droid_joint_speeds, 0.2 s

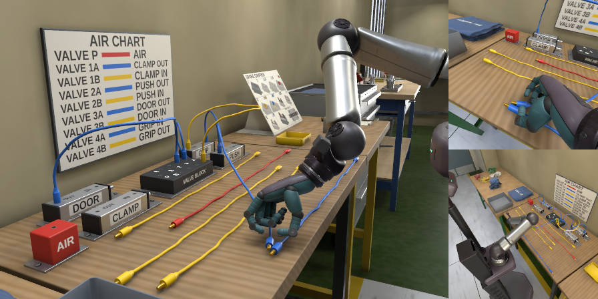R joints -6 72 59 109 42 -53 -33, 414 435 19, -4 48 -87, 100 9 0, 12, tips 17 28 105, 17 68 107, 6 43 76, -10 40 67, -21 39 60. Torso joints 718. Base. Camera 166 1091 366, 45 -86 -24, -89 -46 -2

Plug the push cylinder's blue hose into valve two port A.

[0.59, -0.25, -0.08, 0.18, -0.18, 0.92, -0.44, 0.86, 0.001, -0.013, 0.007, 0.000, 0.000, 0.000, 0.000, 0.000, -0.006, 0.000, -0.001, -0.006, 0.000, 0.000, 0.000, 0.000, 0.000, 0.000, 0.00]
